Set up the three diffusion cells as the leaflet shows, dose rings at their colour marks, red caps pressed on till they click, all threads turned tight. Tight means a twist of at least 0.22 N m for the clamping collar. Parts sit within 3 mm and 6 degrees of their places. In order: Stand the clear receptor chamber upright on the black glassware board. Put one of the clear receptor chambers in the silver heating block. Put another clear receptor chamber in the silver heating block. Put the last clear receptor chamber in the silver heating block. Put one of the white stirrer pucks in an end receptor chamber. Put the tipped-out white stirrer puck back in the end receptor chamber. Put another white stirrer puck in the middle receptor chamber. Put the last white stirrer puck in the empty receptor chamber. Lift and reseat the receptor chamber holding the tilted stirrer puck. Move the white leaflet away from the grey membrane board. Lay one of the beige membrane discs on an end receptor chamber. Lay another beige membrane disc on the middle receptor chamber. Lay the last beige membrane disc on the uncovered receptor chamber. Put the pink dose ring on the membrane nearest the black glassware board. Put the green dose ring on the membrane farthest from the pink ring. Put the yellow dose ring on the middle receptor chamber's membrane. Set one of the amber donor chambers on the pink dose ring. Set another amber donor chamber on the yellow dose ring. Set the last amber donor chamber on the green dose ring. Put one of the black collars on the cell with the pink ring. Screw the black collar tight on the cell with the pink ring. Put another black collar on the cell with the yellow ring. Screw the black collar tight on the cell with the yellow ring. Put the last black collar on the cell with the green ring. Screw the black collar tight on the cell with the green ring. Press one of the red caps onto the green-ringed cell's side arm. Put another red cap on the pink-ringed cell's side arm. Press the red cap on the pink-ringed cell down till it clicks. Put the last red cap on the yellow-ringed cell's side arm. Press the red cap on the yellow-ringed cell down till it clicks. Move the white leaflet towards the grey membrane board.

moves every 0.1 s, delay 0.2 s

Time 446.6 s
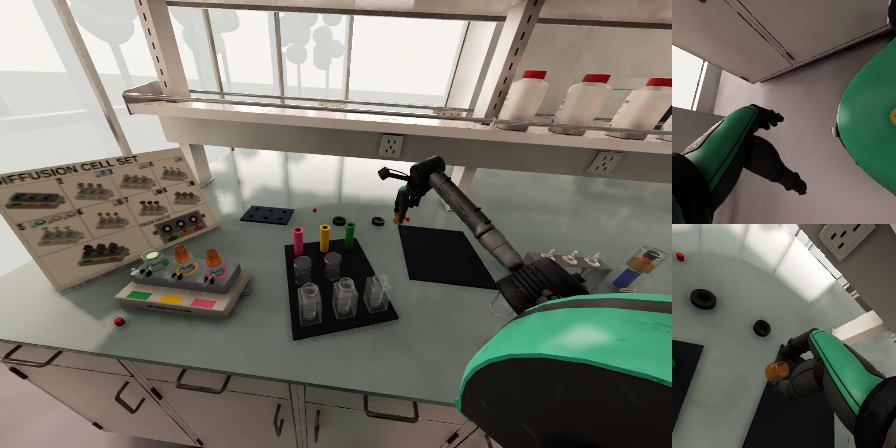C533 R563589409501600500515500599019t515528624i524564626m506562625r490543556l478542551e590565309 L424728205493598481546486412096t515512623i521394624m504394625r487393622l472396602e461602165 E468528

B500504525
Rt502507499 B500502514
B502503519
B503506536
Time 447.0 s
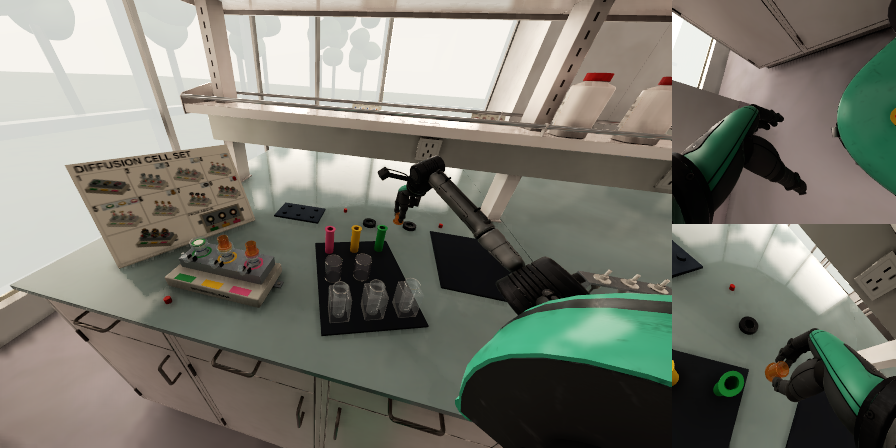C533 R563589409501600500515500599019t515528624i524564626m506562625r490543556l478542551e590565309 L424728205493598481546486412096t515512623i521394624m504394625r487393622l472396602e461602165 E468528

B503509551
B503511559
B504511559
B504509552
